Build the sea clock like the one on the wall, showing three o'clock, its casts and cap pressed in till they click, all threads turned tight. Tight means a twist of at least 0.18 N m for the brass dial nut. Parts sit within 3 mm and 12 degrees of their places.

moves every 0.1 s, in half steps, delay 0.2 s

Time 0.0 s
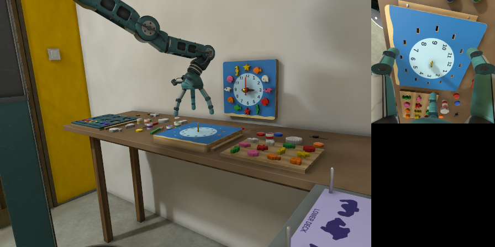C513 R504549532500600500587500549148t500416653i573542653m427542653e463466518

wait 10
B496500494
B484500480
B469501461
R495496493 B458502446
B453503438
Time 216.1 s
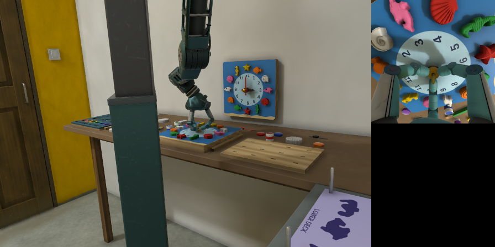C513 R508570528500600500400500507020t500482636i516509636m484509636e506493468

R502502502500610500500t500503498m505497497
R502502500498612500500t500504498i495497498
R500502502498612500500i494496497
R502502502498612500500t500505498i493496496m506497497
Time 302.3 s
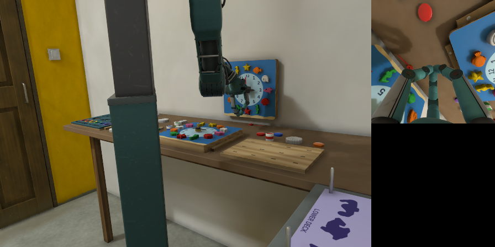C513 R556558551515598515402514511000t500492653i507504653m493504653e521517482

R520516525526490472500
R522518525526490472500
R522518525526490472500
R522516525526490472500
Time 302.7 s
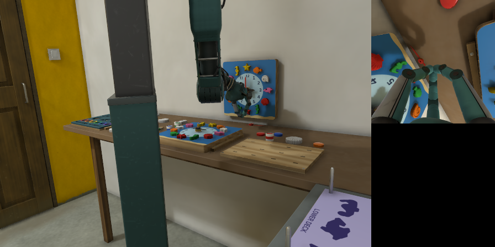C513 R561560557532588534405531508000t500492653i507504653m493504653e518521475

R522516525528490473500
R522518527526490474500
R522520525523492476500t500505498
R520520527517494481500
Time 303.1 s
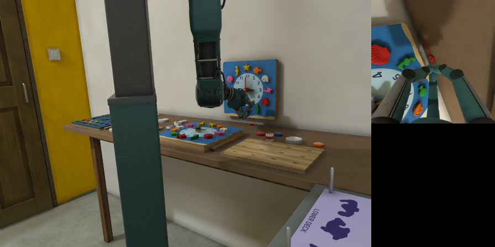C513 R566564563545572553413548509000t500492653i507504653m493504653e517524470

R520522525511496490500
R515518520
R510508511
hold
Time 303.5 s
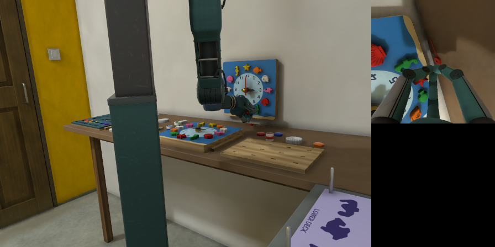C513 R570568569550561561418556511000t500492653i507504653m493504653e519522473

R500500500
Rt500504498i494497497
R500500500
hold
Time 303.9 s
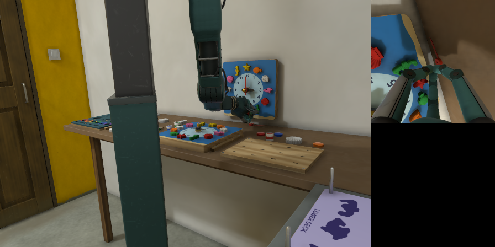C513 R571568570550561561418556511000t500492653i507504653m493504653e519521475

R505504505495500505500
R511508517486500512500m506497497
R516510524484500513500
R516514524t500504497
R511516517
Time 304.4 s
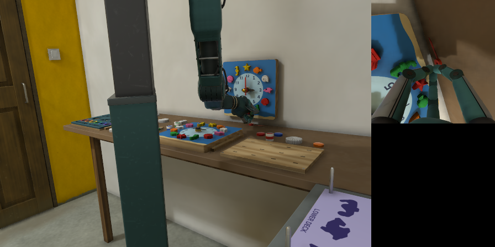C513 R572570571548566558416553509000t500492653i507504653m493504653e520520477

R505512507
R507512503
hold
hold
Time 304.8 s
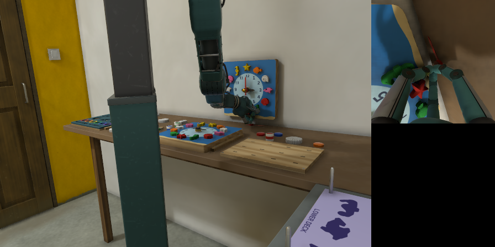C513 R573572574546569556415552507000t500492652i507504653m493504653e522516484

hold
hold
Ri495497497
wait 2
R505506491t500503498
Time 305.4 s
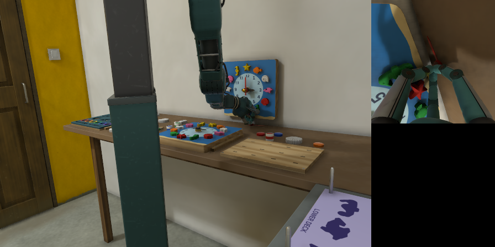C513 R573572575547569556415552507000t500493652i507504653m493504653e522515484

R501506480m505497497
R498504472
R493504467
R491502465
R489502467
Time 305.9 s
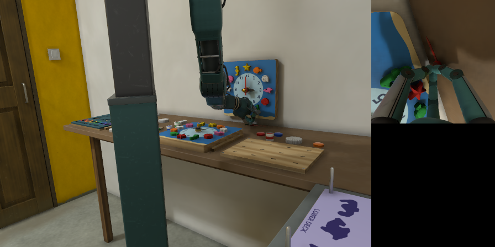C513 R573573572546569556414551507000t500492652i506503653m493504653e521518480

R491504469
R491504469t500503498i496498497
R491504467
R489502467m505497497
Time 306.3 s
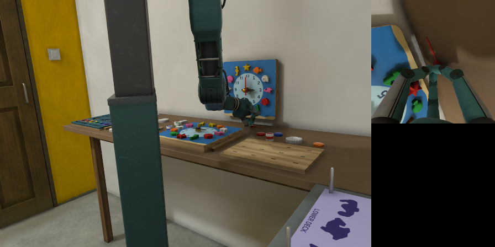C513 R571573565546569556414551507000t500492652i506503653m493504653e520523472

R489502467i497498498
R489502469m504498497
R490496473
R489490477
